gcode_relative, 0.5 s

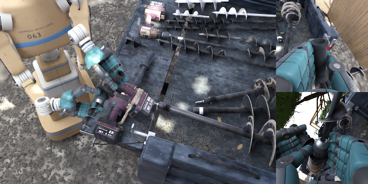R 621 105 309, 38 92 13, 53 -10 -84, 43, tips 0 -39 180, 43 30 183, 14 30 183, -14 30 183, -43 30 183. L 623 199 415, 86 26 -45, 44 -83 36, 22, tips 0 21 194, 43 -27 197, 14 -27 197, -14 -27 197, -43 -27 197. Camera 1325 -66 1581, -44 25 -86, 45 89 2

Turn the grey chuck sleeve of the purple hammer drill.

T1 G91 G1 X3.1 Y0.0 Z-4.5 A13.6 B-14.5 C3.8 S24.2
T2 G91 G1 X0.0 Y0.0 Z0.0 A0.0 B0.0 C0.0 S7.2
T2 M100 (thumb) 0.0 0.0 -1.0
